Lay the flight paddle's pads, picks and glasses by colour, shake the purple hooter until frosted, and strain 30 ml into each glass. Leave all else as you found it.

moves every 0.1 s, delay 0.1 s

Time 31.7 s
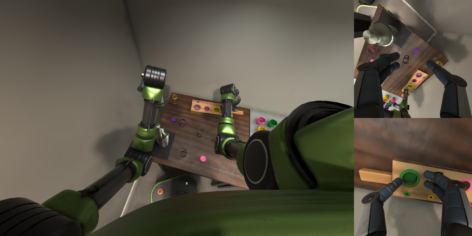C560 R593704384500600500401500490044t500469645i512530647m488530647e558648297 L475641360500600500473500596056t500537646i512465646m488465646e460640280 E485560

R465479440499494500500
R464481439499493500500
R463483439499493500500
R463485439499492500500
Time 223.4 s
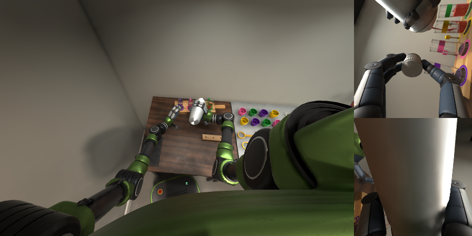C559 R526674372417462540546412511038t500473643i512526644m488529644e555655273 L503686378560461569521592534028t500523644i512478645m488477645e450651259 E485560

hold
hold
hold
hold
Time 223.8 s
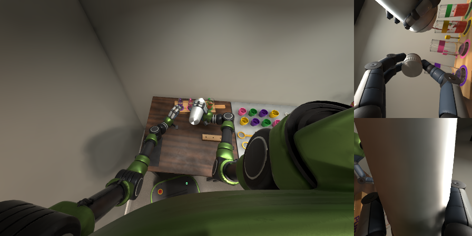C559 R526674372417462540546412511038t500473643i512526644m488529644e555655273 L503686378560461569521592534028t500523644i512478645m488477645e450651259 E485560

hold
hold
hold
hold
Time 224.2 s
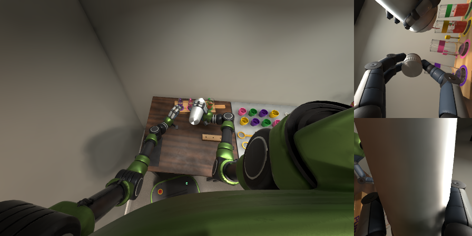C559 R526674372417462540546412511038t500473643i512526644m488529644e555655273 L503686378560461569521592534028t500523644i512478645m488477645e450651259 E485560

hold
hold
hold
hold
